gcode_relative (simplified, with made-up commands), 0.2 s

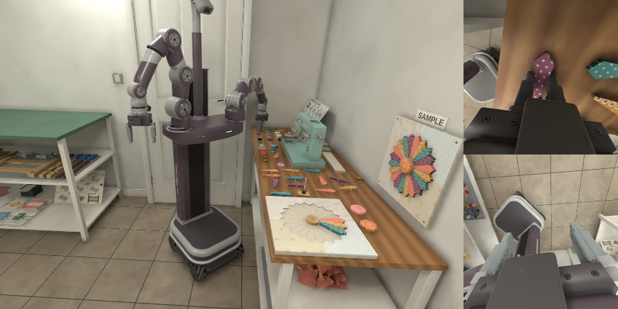R 92 -392 197, 1 0 -100, -56 -83 0, 94. L -176 658 19, 0 -1 -100, 52 86 -1, 25. Base. Camera 1178 -736 576, -72 58 -38, 62 78 3

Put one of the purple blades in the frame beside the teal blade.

T2 G91 G1 X0.4 Y-0.1 Z19.5 A-0.1 B-0.1 C-0.5 S17.5
